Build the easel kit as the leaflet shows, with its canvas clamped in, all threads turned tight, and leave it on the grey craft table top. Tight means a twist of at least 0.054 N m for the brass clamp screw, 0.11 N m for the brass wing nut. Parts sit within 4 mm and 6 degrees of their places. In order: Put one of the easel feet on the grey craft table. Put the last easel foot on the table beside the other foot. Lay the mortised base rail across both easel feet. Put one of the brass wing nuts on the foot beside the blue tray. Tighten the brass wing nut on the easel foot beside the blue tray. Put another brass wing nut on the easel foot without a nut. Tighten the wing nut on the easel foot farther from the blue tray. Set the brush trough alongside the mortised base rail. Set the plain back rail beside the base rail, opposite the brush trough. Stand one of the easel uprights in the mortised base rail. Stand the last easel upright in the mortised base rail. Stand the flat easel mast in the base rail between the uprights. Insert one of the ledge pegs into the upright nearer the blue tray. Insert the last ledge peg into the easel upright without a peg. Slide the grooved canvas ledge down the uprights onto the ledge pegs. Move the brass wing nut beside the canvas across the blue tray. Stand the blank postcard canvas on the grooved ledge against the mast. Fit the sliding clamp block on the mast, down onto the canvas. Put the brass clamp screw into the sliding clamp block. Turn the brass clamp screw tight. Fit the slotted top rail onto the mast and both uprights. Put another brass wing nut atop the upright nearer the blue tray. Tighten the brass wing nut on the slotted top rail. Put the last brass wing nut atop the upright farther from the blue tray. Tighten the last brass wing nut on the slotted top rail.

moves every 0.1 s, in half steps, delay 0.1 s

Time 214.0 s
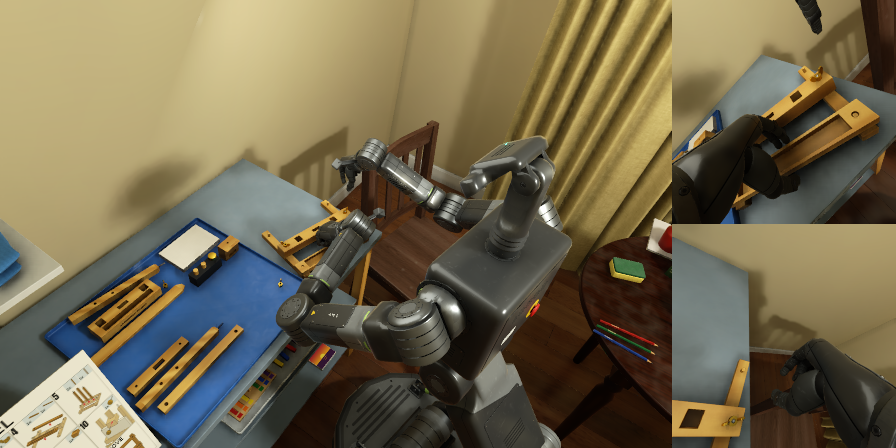C546 R524756545500600500461500592013t515528624i515566625m506544575r490540566l479539560e602742502 L514776493501600500564499423049t515485624i524422625m506422625r490459562l479461557e493739403

L501476499r500500502l500500502
L500456497
L500446497r500501501
L499450499r500501501
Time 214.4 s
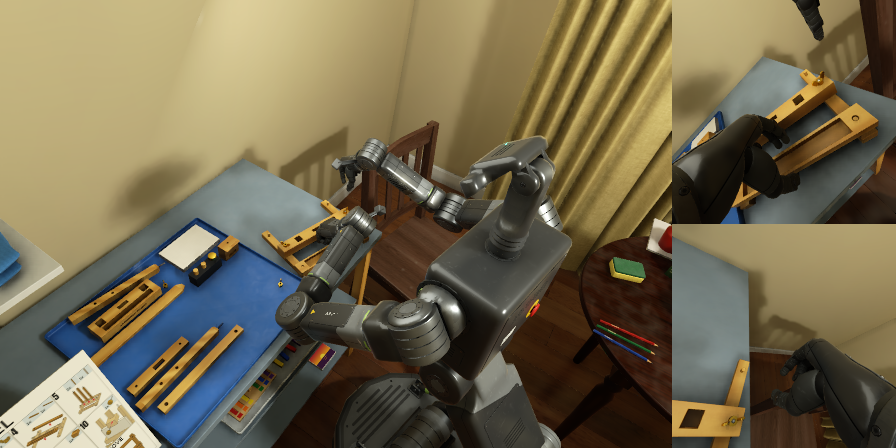C546 R524756545500600500461500592013t515528624i515566625m506544575r490540566l479539560e602742502 L515772493501600500564499423048t515485624i524422625m506422625r490459565l479461559e493738404

L501466499
L500482500
hold
L500498497
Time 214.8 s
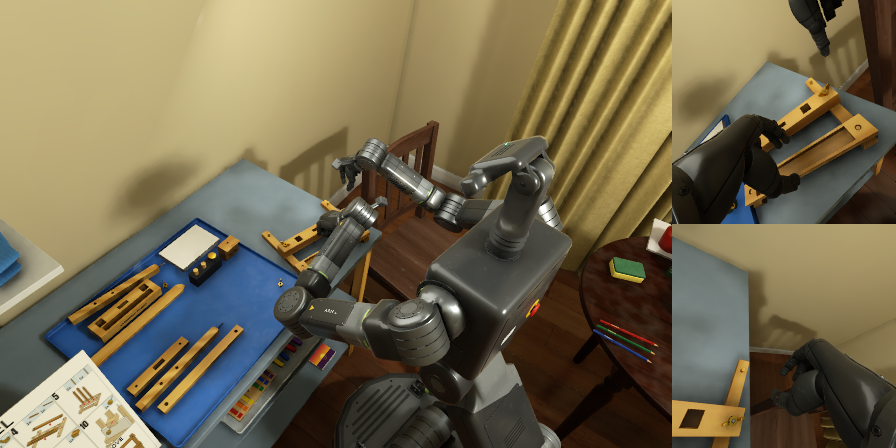C546 R524756545500600500461500592013t515528624i515566625m506544575r490540566l479539560e602742502 L514764493501600500564500423048t515485624i524422625m506422625r490460566l479460559e492735406

hold
B499500501
B495504511
B488510529
B481515546
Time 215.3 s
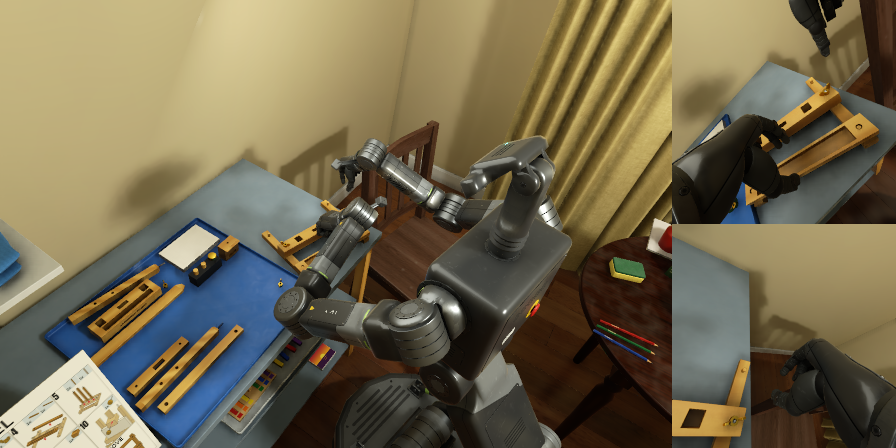C546 R523756544500600499460501592013t515528624i515566625m506544575r490540566l479539560e601742501 L514765491501600500565499424048t515485624i524422625m506422625r490460566l479460559e492735404

B477518553
B478517549
B484512535
B493505516
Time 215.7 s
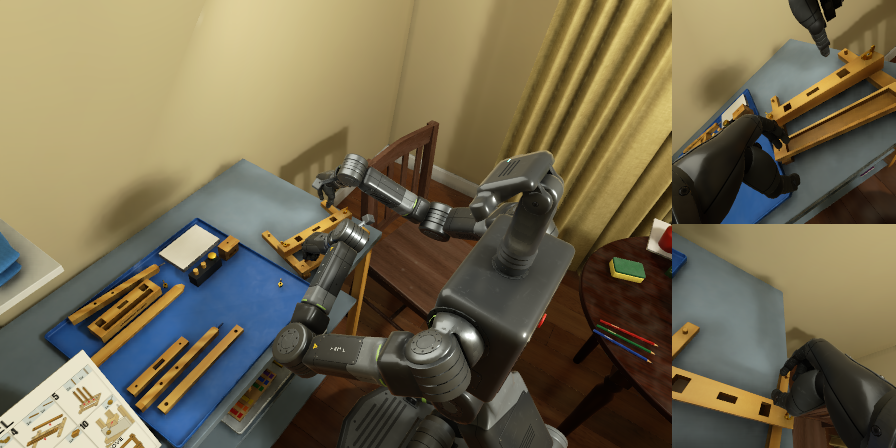C546 R505755521500600500448500585013t515528624i515566625m506544575r490540566l479539560e588742491 L503764467501600501575500434048t515485624i524422625m506422625r490460566l479460559e494735379

hold
hold
R498502501500498500500 L498500501498500501500
hold
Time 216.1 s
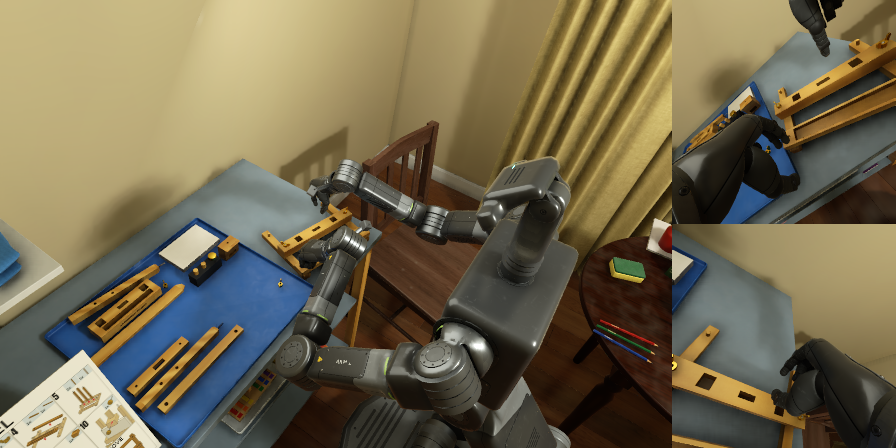C546 R502756518500600500446500584013t515528624i515566625m506544575r490540566l479539560e586742489 L502765464501600500577499436048t515485624i524422625m506422625r490460566l479460559e495735375

hold
L502496496
hold
hold
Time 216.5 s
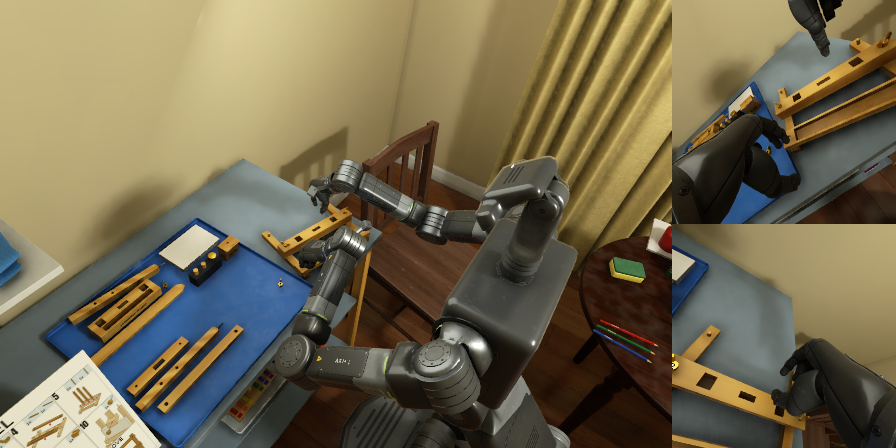C546 R502756517500600500445500583013t515528624i515566625m506544575r490540566l479539560e586742489 L502764463500600500577500436048t515485624i524422625m506422625r490460566l479460559e495735375

hold
hold
L490498485t500497500i500503500m500503500
L475500469t500495500i500505500m500505500
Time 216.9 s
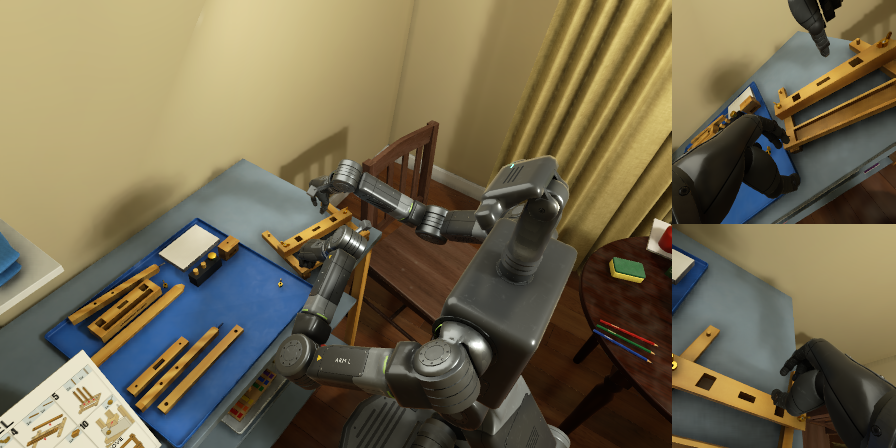C546 R502756517500600500445500583013t515528624i515566625m506544575r490540566l479539560e586742489 L502764464500600500577500436048t515485624i524422625m506422625r490460566l479460559e495735375

L451502442499498498500t500495500i500505500
L433502423498496497500t500495500i500505500m500505500
L419502410497496495500t499500500i500501500m501500500
L416502405t500492498i500504499m500504499e470482399
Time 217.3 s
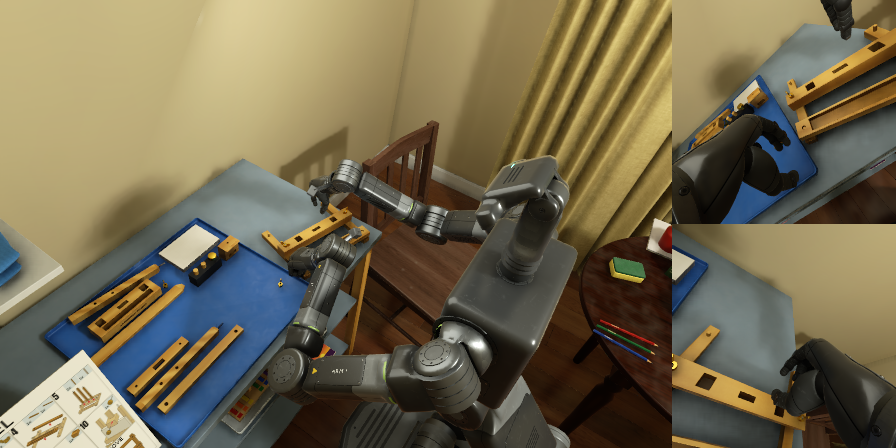C546 R502756517500600500445500583013t515528624i515566625m506544575r490540566l479539560e586742489 L493765454501600499578498437037t515479624i524428625m506427625r490460566l479460559e491735364

L413502402498496497500t500499500i500501500m500501500e473476394
L413502402498496497500t501493499i500503500m500504499
R502498499 L417502404497496495500t501485497i499508499m500507498r500500497l500500498
L417504404t500498500i500501500m500501500r500500501l500501500
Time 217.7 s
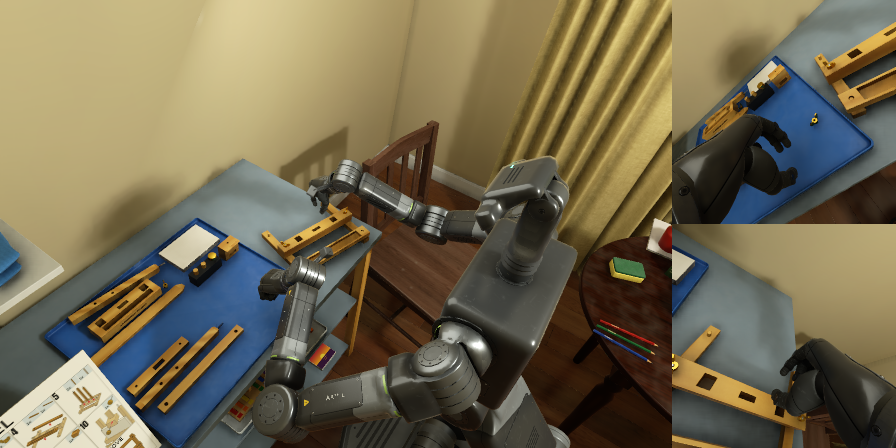C546 R502756517500600500445500583013t515528624i515566625m506544575r490540566l479539560e586742489 L476766435504600498579495439030t515475624i524430625m506430625r490460566l479460559e486731343

L416504405498496497500t499506501i500497500m500497501r500500501
L416504405496496498500
L414502404496496498500m500498501e503462424
L416502405498496497500
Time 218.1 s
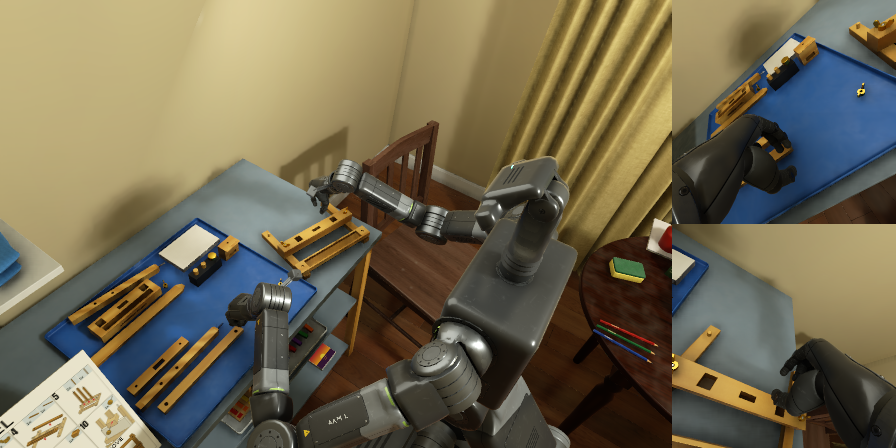C546 R502756517500600500445500583013t515528624i515566625m506544575r490540566l479539560e586742489 L458767416507600496580492441029t515475624i523431625m506430625r490460566l478461559e486726325

L418502409498496497500
L425502416498498497500
L444500435498498497500
L464500457
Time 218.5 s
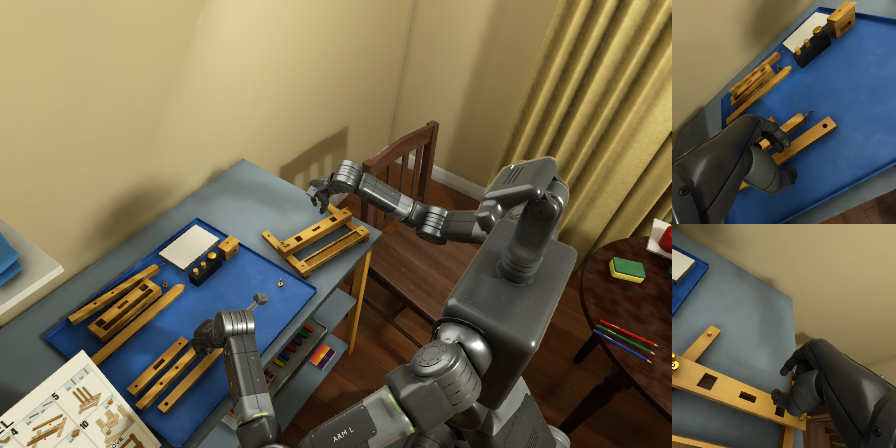C546 R502756517500600500445500583013t515528624i515566625m506544575r490540566l479539560e586742489 L442768397509599494581489443032t514476624i523430625m506430625r490460566l478461559e487719313

L483498480
L495498493
hold
hold
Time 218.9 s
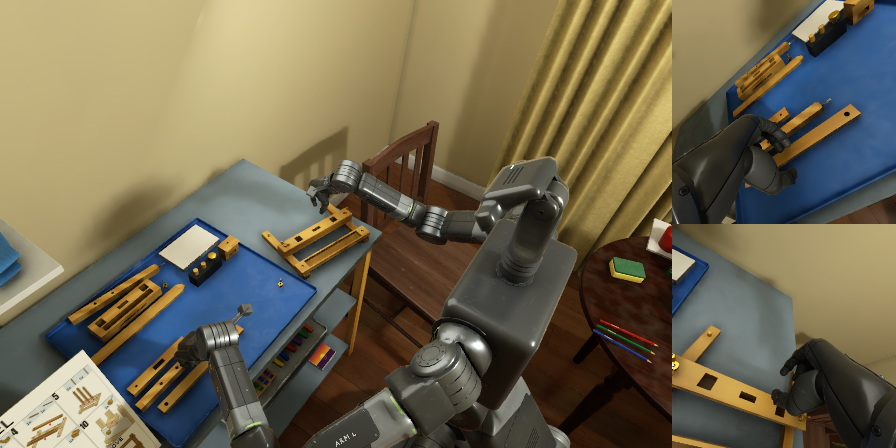C546 R502756517500600500445500583013t515528624i515566625m506544575r490540566l479539560e586742489 L437768391510599494582488443032t514476624i523430625m506430625r490460566l478461559e488718310

hold
hold
L504496502
L505496504
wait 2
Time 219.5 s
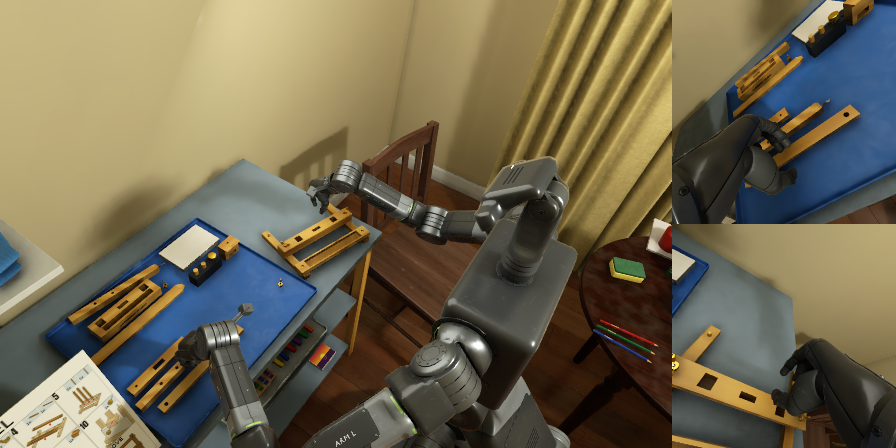C546 R502756517500600500445500583013t515528624i515566625m506544575r490540566l479539560e586742489 L437768392510599494582488444032t514476624i523430625m506430625r490460566l478461559e488718310

hold
L506520498498500501500
L507540495498498501500
L508542497
L504524499
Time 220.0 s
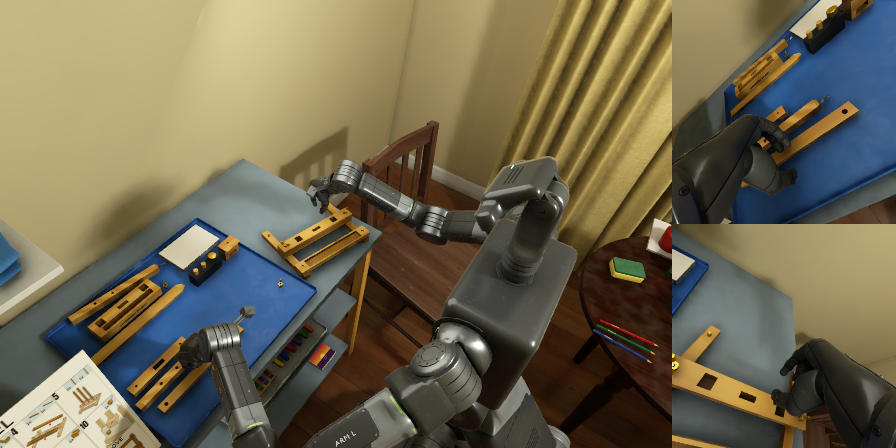C546 R502756517500600500445500583013t515528624i515566625m506544575r490540566l479539560e586742489 L437772391510599493582488444032t514476624i523430625m506430625r490460566l478461559e488719311

L503508500
L506504498i500499501
L516504491
L526504484m500499500
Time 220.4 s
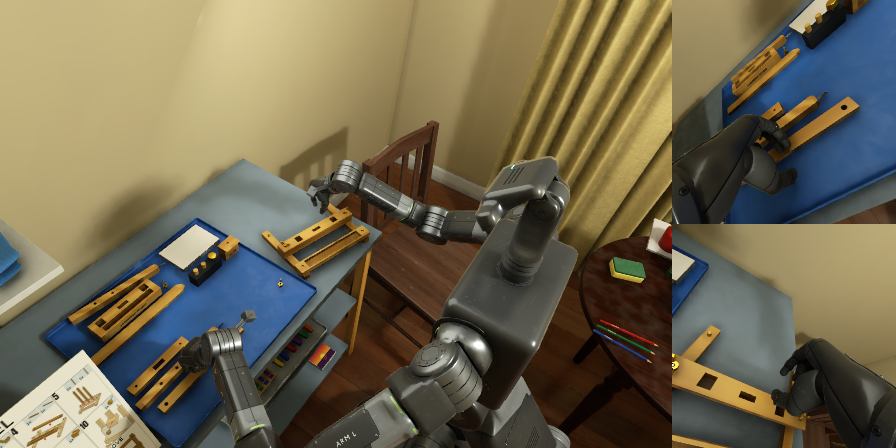C546 R502756517500600500445500583013t515528624i515566625m506544575r490540566l479539560e586742489 L438775391509599493582489444031t514476624i523431625m506430625r490460566l478461559e489720310

L524506485
L513504491i501500500
L507494495
L505484497
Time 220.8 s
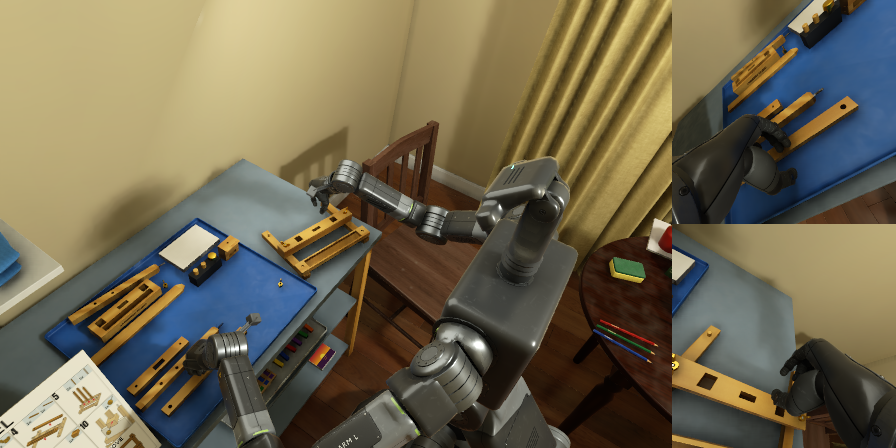C546 R502756517500600500445500583013t515528624i515566625m506544575r490540566l479539560e586742489 L440775389509599494582489444032t514476624i524429625m506430625r490460566l478461559e490719308

hold
L503488500
Li499501500
hold
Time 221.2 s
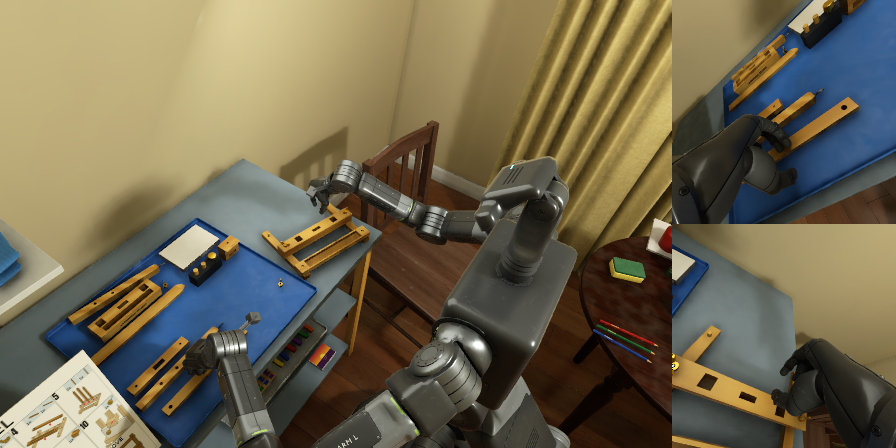C546 R502756517500600500445500583013t515528624i515566625m506544575r490540566l479539560e586742489 L441773389510599493582488444032t514476624i524429625m506430625r490460566l478461559e490719307

hold
L483480514508500511500
L469464525515502521500
L476468522513502518500
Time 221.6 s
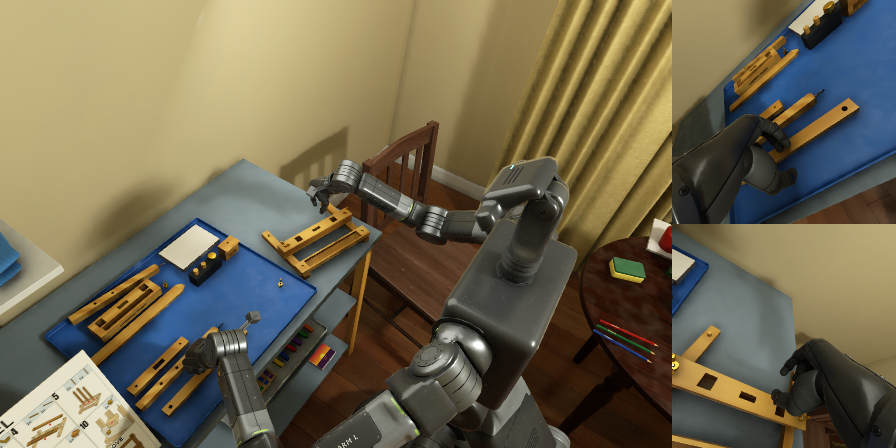C546 R502756517500600500445500583013t515528624i515566625m506544575r490540566l479539560e586742489 L439772390508600495582491444032t514476624i523430625m506430625r490460566l478461559e490719307

hold
L501496502
hold
hold
L502524499e500502503
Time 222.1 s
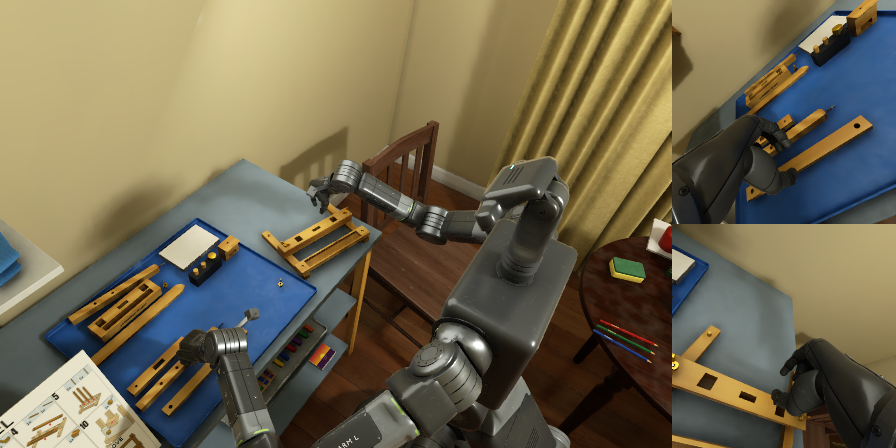C546 R502756517500600500445500583013t515528624i515566625m506544575r490540566l479539560e586742489 L436768393500600500582500443032t514476624i523430625m506429625r490460566l478461559e490719307

L500550500499498498500
L500558500
L501546502
L503526500
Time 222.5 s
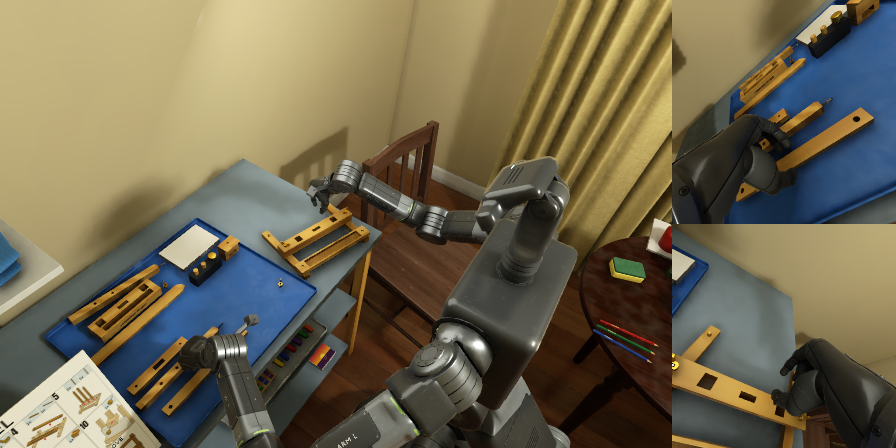C546 R502756517500600500445500583013t515528624i515566625m506544575r490540566l479539560e586742489 L435776393501600500583499444032t514476624i523430625m506429625r490460566l478461559e490721308

hold
Li501499500
Li501499500
Li501498500
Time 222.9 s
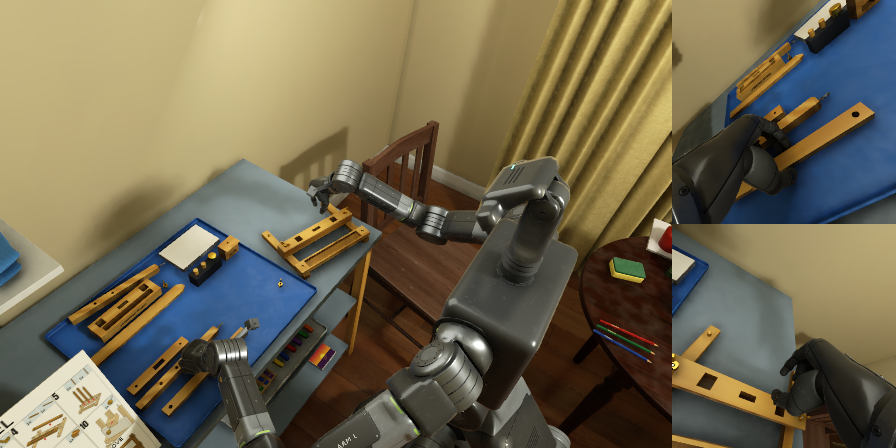C546 R502756517500600500445500583013t515528624i515566625m506544575r490540566l479539560e586742489 L435779393500600500583500444031t515476624i524431625m506430625r490460566l478461559e491722309

L504502499t500496500i500504500m500504500
hold
Lm500504500
Lt501496500i500504500m500504500
Li500504500m500504500
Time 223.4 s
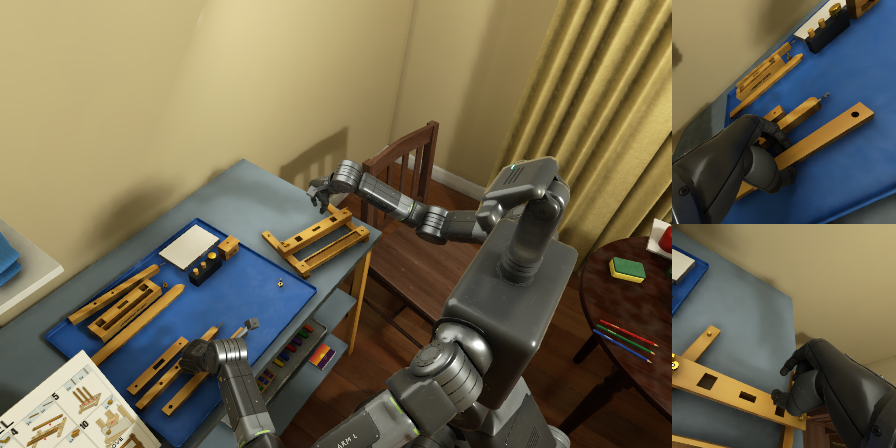C546 R502756517500600500445500583013t515528624i515566625m506544575r490540566l479539560e586742489 L435779393500600500583500444026t514474624i524434625m506433625r490460566l478461559e491722309

Lt501496500i500504500m500504500
Lt501500500i500505500m500500501
Lt501494499i499502499m500502499
Lt502482495i498507498m500507497r500500498l501499498
Lt503471489i498512495m499512494r500500497
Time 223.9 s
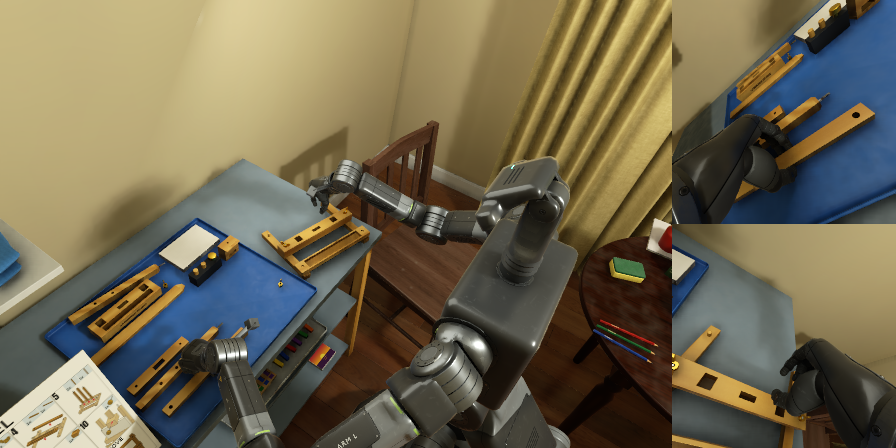C546 R502756517500600500445500583013t515528624i515566625m506544575r490540566l479539560e586742489 L435779393500600500583500444022t515474624i524437626m506437625r490460566l478461559e491722309

Lt504469488i498514495m499513494l501499497
Li498515495m499514494r500500497
Lt503471489r500500497l500500498
Lr500500497l500500498
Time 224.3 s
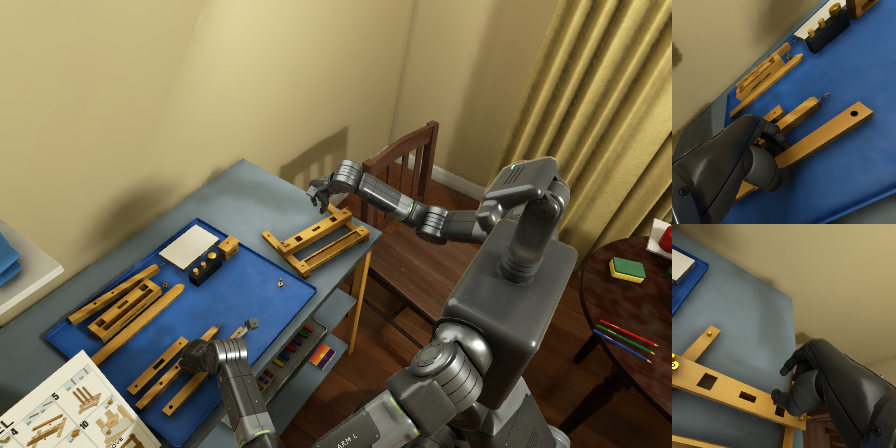C546 R502756517500600500445500583013t515528624i515566625m506544575r490540566l479539560e586742489 L435779393500600500583500444018t515471624i523438625m506437625r490460563l479460556e491722309

Lr500500497l500500498
L503500498
L503492498r500499497l500499498
L503480500
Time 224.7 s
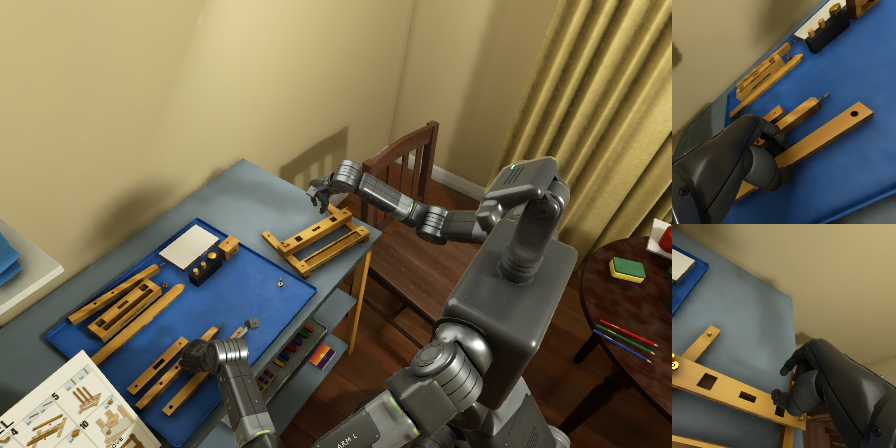C546 R502756517500600500445500583013t515528624i515566625m506544575r490540566l479539560e586742489 L435779393500600500583500444018t515471624i523438625m506438625r490460559l479460554e491722309

L502456513
L502434533501496502500r499499499l500499499
L502428565501492502500
L502434592500490500500
